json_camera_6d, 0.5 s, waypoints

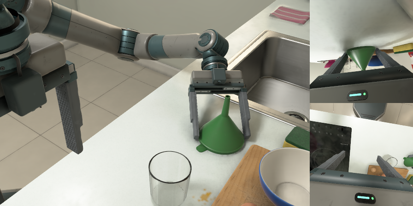R -155 89 419, -1 80 59, 60 -47 65, 128. L 161 73 796, 1 90 -43, 100 0 2, 111. Camera 1446, 1 -80 -59
{"right": {"position": [-0.155, 0.089, 0.419], "rotation": [-0.801, -0.364, 0.475, 0.598, -0.468, 0.650], "gripper": 0.128}, "left": {"position": [0.161, 0.073, 0.796], "rotation": [-0.020, 0.435, 0.900, 1.000, 0.000, 0.022], "gripper": 0.111}}

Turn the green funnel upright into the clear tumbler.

{"right": {"position": [-0.156, 0.089, 0.418], "rotation": [-0.801, -0.363, 0.476, 0.598, -0.469, 0.650], "gripper": 0.128}, "left": {"position": [0.060, 0.052, 0.814], "rotation": [-0.067, 0.432, 0.899, 0.993, -0.062, 0.104], "gripper": 0.104}}
